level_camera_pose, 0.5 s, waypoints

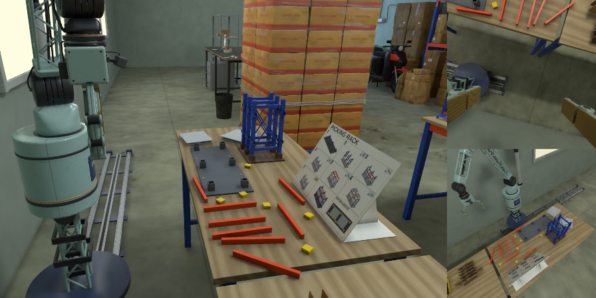R -308 301 776, 0 100 0, 33 0 -94, 176. Base. Camera 658, 0 37 93, 100 -1 0
R423575444500600500533500406176 B500500500

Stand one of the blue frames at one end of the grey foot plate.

R451576483500600500560500420176
